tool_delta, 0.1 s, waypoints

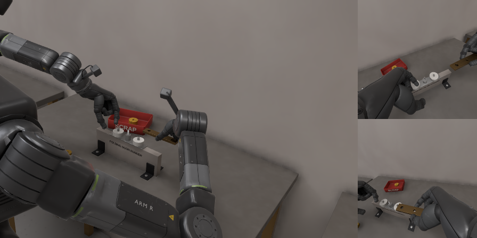R 12 614 1033, -57 74 35, 53 1 85, 9, tips 15 29 124, 15 61 126, 6 45 63, -10 43 56, -22 41 51. L -157 635 1120, 29 90 -32, -58 -10 -81, 22, tips 15 -21 124, 15 -73 125, 6 -44 74, -10 -40 66, -22 -39 60. Base. Camera 787, 5 47 88, 100 -10 0

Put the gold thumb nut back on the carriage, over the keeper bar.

R584528606500500500491t501513497i502487496m500499501r500499500l500500500 L441542487515483453499t500499500i500500500m500500501r500500501l501500500 B500500500
